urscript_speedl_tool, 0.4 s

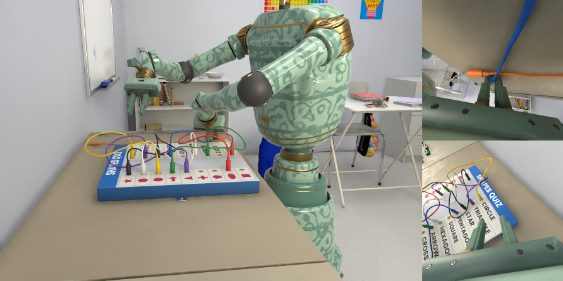R -242 210 1134, -14 71 -69, -98 1 20, 30. L 14 344 1331, 18 70 69, -97 0 25, 11. Base. Camera 359, 0 26 97, 100 -1 0

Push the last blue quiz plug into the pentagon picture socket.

speedl(in_tool([0.000, 0.000, 0.000, 0.00, 0.00, 0.00]), a=5) # right
rq_move(185) # right
speedl(in_tool([-0.062, -0.007, -0.115, 0.13, 0.12, 0.16]), a=5) # left
rq_move(255) # left
set_base([0.000, 0.000, 0.000])
